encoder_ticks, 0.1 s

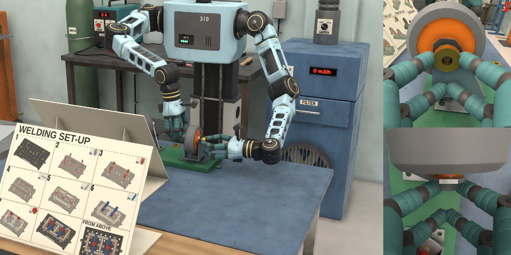R joints 83 3 -105 73 -89 64 -114, 460 85 906, -1 17 -98, 100 8 0, 12, tips 18 -12 130, 19 16 130, -19 4 129, -19 -6 129. L joints 17 32 -20 56 -55 89 164, 451 189 886, 5 -100 -6, -99 -5 10, 21, tips 18 18 131, 19 -19 131, -19 -6 127, -19 6 127. Torso joints 764. Base. Camera 1913 782 1495, -86 -38 -33, -41 91 1
2990,2080,858,2882,1039,2780,748,12,18,-12,130,19,16,130,-19,4,129,-19,-6,129,2244,2413,1817,2684,1423,3064,3911,21,18,18,131,19,-19,131,-19,-6,127,-19,6,127,764,0,0,2048

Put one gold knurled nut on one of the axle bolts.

2990,2079,858,2882,1039,2779,747,0,18,10,118,19,-20,108,-19,-27,105,-19,25,106,2243,2405,1829,2680,1414,3061,3810,6,19,6,127,20,-2,125,-19,-3,125,-19,3,125,764,0,0,2048
